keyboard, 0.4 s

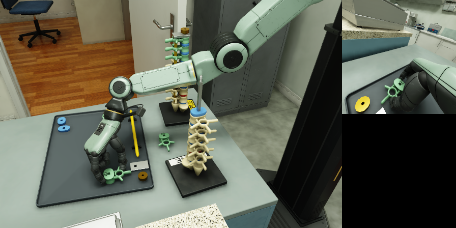R -181 658 568, 21 94 -27, -74 -3 -67, 33, tips 19 20 149, 20 91 150, 8 52 85, -14 49 76. Base. Camera 686, 0 60 80, 100 0 0

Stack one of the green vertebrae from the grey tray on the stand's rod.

> r30 x15 thumb 0 1 -1 index 0 -1 -1 middle 0 0 -4 ring 0 1 -3
